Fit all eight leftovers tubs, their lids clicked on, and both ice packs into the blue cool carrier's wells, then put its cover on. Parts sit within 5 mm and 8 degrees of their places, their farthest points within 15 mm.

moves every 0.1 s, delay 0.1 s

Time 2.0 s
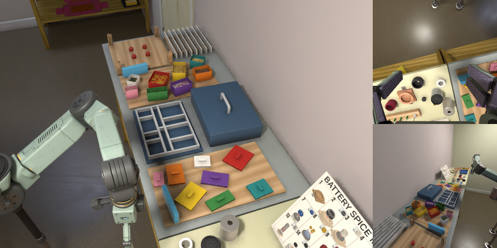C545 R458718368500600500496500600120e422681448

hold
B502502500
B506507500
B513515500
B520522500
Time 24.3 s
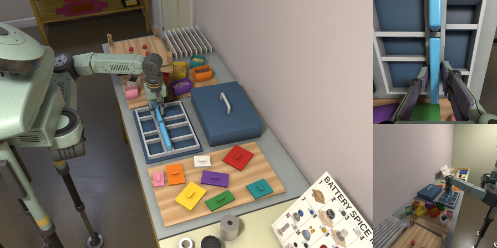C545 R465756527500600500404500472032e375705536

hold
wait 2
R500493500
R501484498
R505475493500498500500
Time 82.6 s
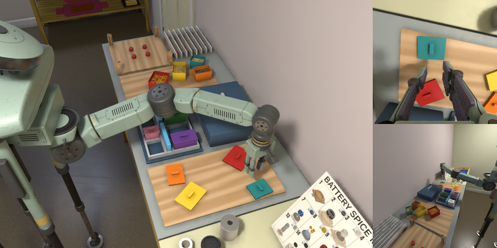C545 R558747438499600500411499454033e478699475

R510515491
R504509498500500499500
hold
R501500500
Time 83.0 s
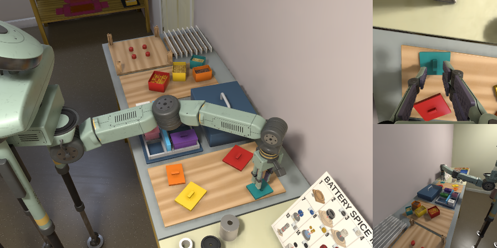C545 R564754432500600500409500458033e481703467

hold
hold
R499505500
R499510499
R499515500
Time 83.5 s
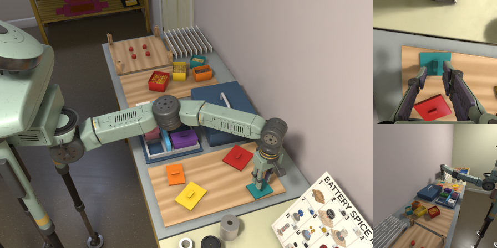C545 R563755432500600500409500458033e481704468

R500516500
R500513501
R500510500500499499467
R500506500
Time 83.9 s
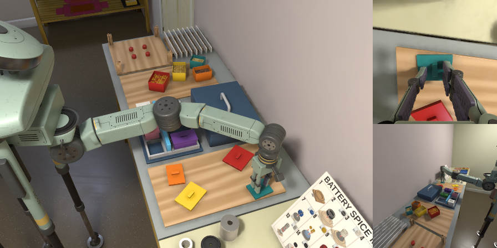C545 R563760432500600500409500458033e481706468

R500503500500500500500
hold
hold
hold
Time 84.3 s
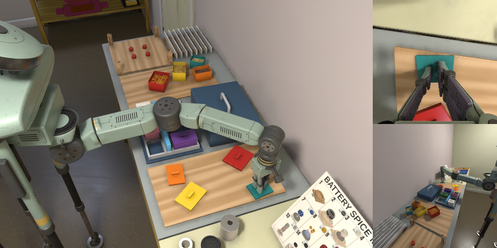C545 R563762432501600501409501458011e481706469

R500492500499501500500
R500483500500503500500
R500472500500508500500
R500468500500512500500
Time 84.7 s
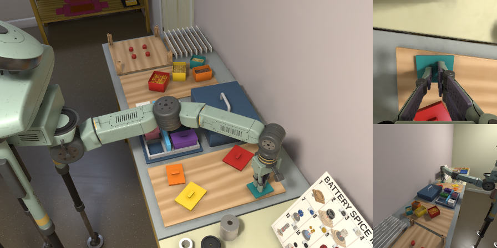C545 R563757432500600500408501460011e481704468

R500465500500514500500
R500468500500514500500
R500473499500511500500
R500480500500507500500
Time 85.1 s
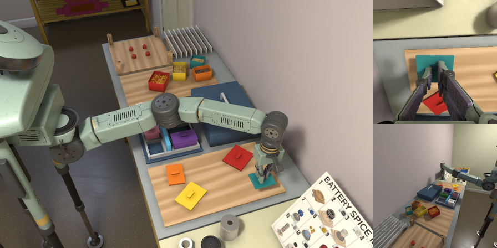C545 R563744432501600500402501479010e480698464

R500490500
R500497500
hold
hold
